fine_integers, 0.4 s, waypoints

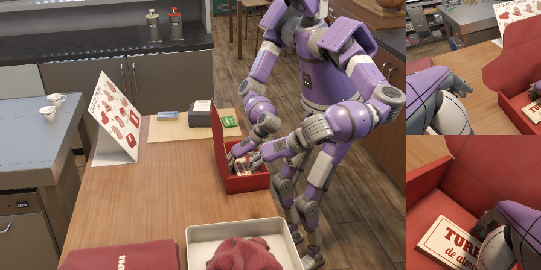R 443 130 838, -2 -7 -100, 96 -29 0, 74, tips 15 2 124, 21 91 125, 4 91 125, -13 92 122. L 485 384 1038, -19 -38 -91, -90 44 0, 96, tips 15 12 123, 21 -106 124, 4 -106 126, -13 -107 122. Base. Camera 1082 1226 1764, -35 -78 -52, -90 43 -6
44268,13046,83824,24916,18405,-875,7445,1476,165,12426,2057,9093,12525,363,9128,12540,-1310,9185,12163,48450,38391,103812,14526,-23413,3197,9600,1476,1216,12296,2105,-10564,12424,375,-10644,12566,-1298,-10716,12198,0,0,0

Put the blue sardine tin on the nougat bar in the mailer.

44004,12430,90470,24792,18455,-945,7423,1414,199,12431,2052,9115,12523,368,9174,12537,-1305,9207,12162,48448,38392,103814,14526,-23413,3196,9600,1472,1218,12295,2101,-10576,12423,369,-10665,12563,-1291,-10711,12202,4,5,1
